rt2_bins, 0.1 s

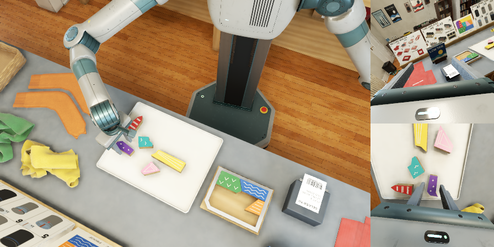R 576 -349 51, 0 0 -100, 95 -33 0, 50. L 453 483 342, 88 -35 -33, -42 -89 -19, 128. Base. Camera 905 39 1115, -40 -16 -90, -27 96 -4

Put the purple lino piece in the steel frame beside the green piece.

0 128 128 124 128 128 128 156 128 128 128 128 128 128 0 128 128 128
